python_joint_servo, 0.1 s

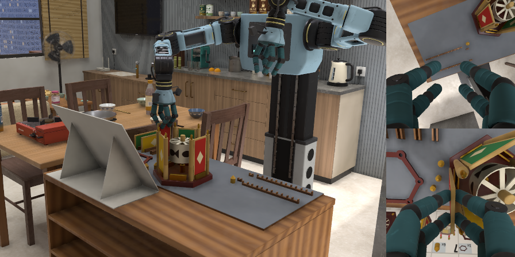R joints 75 39 -89 88 79 -81 -44, 514 -179 194, 0 0 -100, -6 100 0, 0, tips 19 -5 130, 19 10 130, -19 9 130, -19 -5 130. L joints 101 60 -79 124 99 -96 135, 409 186 423, 16 -6 -98, -35 -94 0, 24, tips 19 20 131, 19 -20 131, -19 -20 131, -19 20 131. Torso joints 879. Base. Camera 1582 962 590, -71 -66 -25, -68 73 2
right.servo_j([1.315, 0.684, -1.560, 1.528, 1.373, -1.411, -0.770])
right.gripper.move(0.000)
right.move_thumb(0.019, -0.005, 0.130)
right.move_index(0.019, 0.010, 0.130)
right.move_middle(-0.019, 0.009, 0.130)
right.move_ring(-0.019, -0.005, 0.130)
left.servo_j([1.755, 1.044, -1.376, 2.167, 1.723, -1.684, 2.360])
left.gripper.move(0.024)
left.move_thumb(0.019, 0.020, 0.131)
left.move_index(0.019, -0.020, 0.131)
left.move_middle(-0.019, -0.020, 0.131)
left.move_ring(-0.019, 0.020, 0.131)
torso.move(0.879)
base.move(0.000, 0.000, 0.000)

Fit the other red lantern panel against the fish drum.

right.servo_j([1.312, 0.693, -1.556, 1.531, 1.379, -1.404, -0.782])
right.move_thumb(0.019, 0.017, 0.116)
right.move_index(0.019, -0.024, 0.107)
right.move_middle(-0.019, -0.025, 0.107)
right.move_ring(-0.019, 0.025, 0.107)
left.move_thumb(0.019, 0.019, 0.131)
left.move_ring(-0.019, 0.019, 0.131)
